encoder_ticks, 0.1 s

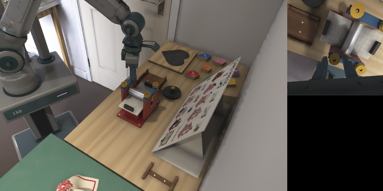R joints -78 29 -34 99 19 58 166, 372 398 162, 0 0 -100, 78 -63 0, 34. Torso joints 471. Base. Camera 963 11 753, -56 42 -71, 58 82 3
1164,2376,1656,3172,2260,2713,3931,34,471,0,0,2048

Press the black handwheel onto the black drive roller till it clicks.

1164,2375,1655,3171,2259,2716,3933,40,471,0,0,2048
